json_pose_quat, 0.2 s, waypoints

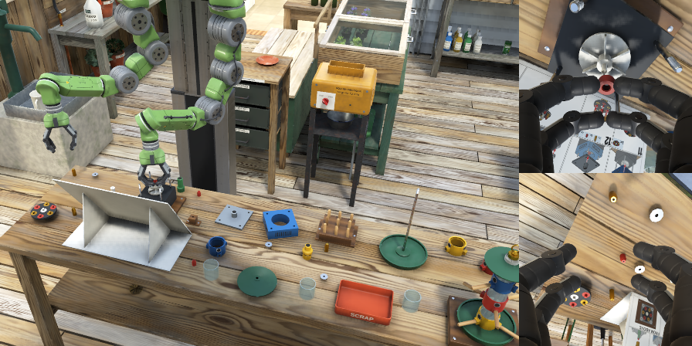R 428 -390 169, 14 9 -99, -54 84 0, 54, tips 18 -35 146, 18 35 147, -18 35 146, -18 -35 146. L 494 42 123, 17 8 -98, -46 89 -1, 11, tips 18 14 131, 18 -13 131, -18 -8 129, -18 9 130. Base. Camera 1854 829 1270, -78 -22 -58, -28 96 1
{"right": {"position": [0.428, -0.390, 0.169], "rotation": [0.080, -0.283, 0.956, 0.023], "gripper": 0.054, "thumb": [0.018, -0.035, 0.146], "index": [0.018, 0.035, 0.147], "middle": [-0.018, 0.035, 0.146], "ring": [-0.018, -0.035, 0.146]}, "left": {"position": [0.494, 0.042, 0.123], "rotation": [0.091, -0.239, 0.967, 0.019], "gripper": 0.011, "thumb": [0.018, 0.014, 0.131], "index": [0.018, -0.013, 0.131], "middle": [-0.018, -0.008, 0.129], "ring": [-0.018, 0.009, 0.130]}, "base": [0.000, 0.000, 0.000]}

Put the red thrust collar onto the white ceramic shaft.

{"right": {"position": [0.428, -0.391, 0.169]}, "left": {"position": [0.493, 0.039, 0.117], "rotation": [0.090, -0.239, 0.967, 0.012], "gripper": 0.000, "thumb": [0.018, 0.012, 0.130], "index": [0.018, -0.009, 0.129], "middle": [-0.018, -0.009, 0.129]}}
